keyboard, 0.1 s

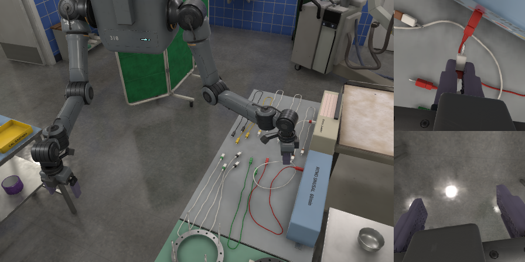R -523 895 725, 0 100 0, -98 0 19, 94. L 343 918 886, 14 99 -2, -15 0 -99, 11. Base. Camera 996, -2 65 76, 100 3 0

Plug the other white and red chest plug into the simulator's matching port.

L> d1 f2 s8 e4 x11
